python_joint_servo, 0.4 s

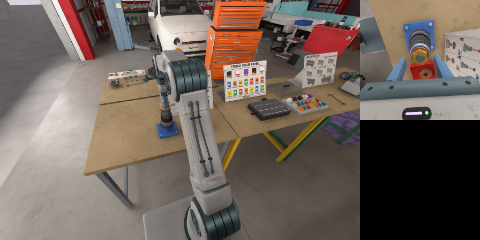R joints -1 34 -3 75 2 71 94, 646 -7 250, 0 0 -100, 100 -10 0, 60. Torso joints 548. Camera 2 123 723, 68 -23 -69, -33 -95 0
arm.servo_j([-0.021, 0.590, -0.052, 1.316, 0.029, 1.236, 1.639])
arm.gripper.move(0.060)
torso.move(0.548)

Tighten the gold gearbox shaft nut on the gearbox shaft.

arm.servo_j([-0.024, 0.560, -0.060, 1.138, 0.031, 1.444, 1.639])
